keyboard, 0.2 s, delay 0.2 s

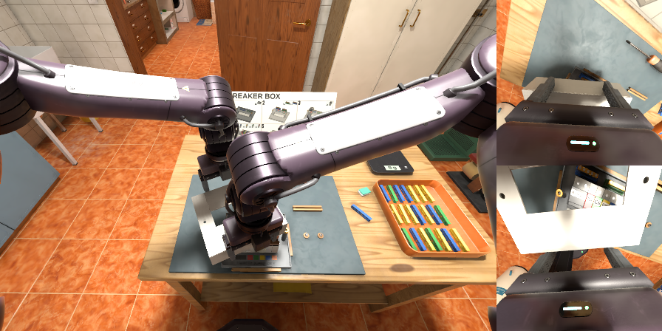R 11 481 187, 1 100 -2, 91 0 40, 95. L -67 480 361, 0 100 1, 91 -1 41, 95. Base. Camera 650, 0 74 67, 100 0 0

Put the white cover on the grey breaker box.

R> d5 s5 e7 x1 L> d28 e7
